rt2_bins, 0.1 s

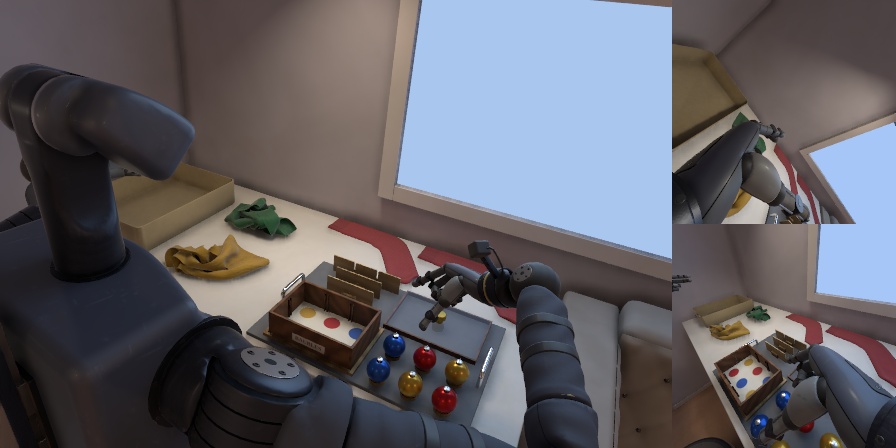R 523 -208 973, -36 57 -74, 83 56 3, 72, tips 15 -12 123, 15 106 124, 6 44 74, -10 40 66, -21 39 60. L 441 458 1103, 60 -80 2, -79 -58 21, 96, tips 15 12 123, 23 -106 124, 6 -106 125, -10 -40 66, -21 -39 60. Base. Camera -157 -460 1522, 73 49 -49, 58 -81 6

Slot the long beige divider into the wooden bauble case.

0 126 127 128 129 130 128 65 128 128 128 128 128 128 128 128 128 128 128 128 128 128 128 128 128 128 128 128 128 0 128 128 128 128 128 128 128 128 128 128 128 128 128 128 128 128 128 128
